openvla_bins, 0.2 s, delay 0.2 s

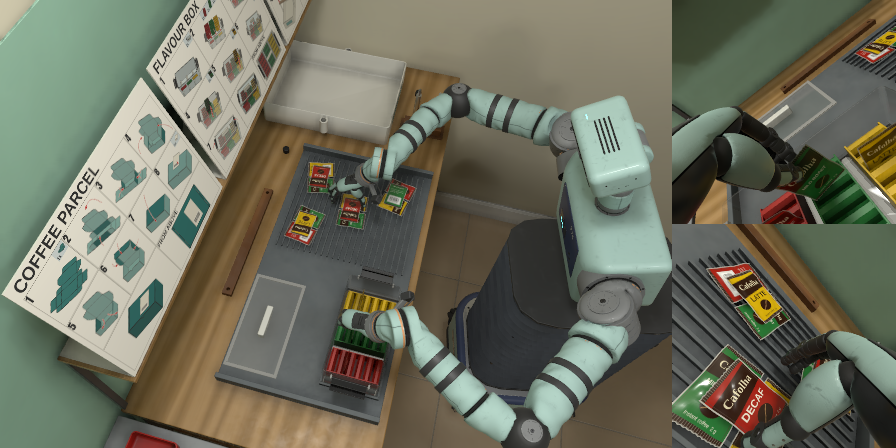R 35 -62 1555, 7 55 83, -96 -18 20, 73, tips 13 -4 105, 18 82 106, 4 82 105. L 42 229 1270, 0 34 94, 97 24 -9, 0, tips 13 -34 105, 18 -46 105, 4 -45 106. Base. Camera 1343, 2 -52 -85

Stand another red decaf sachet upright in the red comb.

129 133 134 128 127 128 231 128 128 128 128 128 128 128 128 128 128 132 133 131 132 140 0 128 128 128 128 128 128 128 128 128 128 128 128
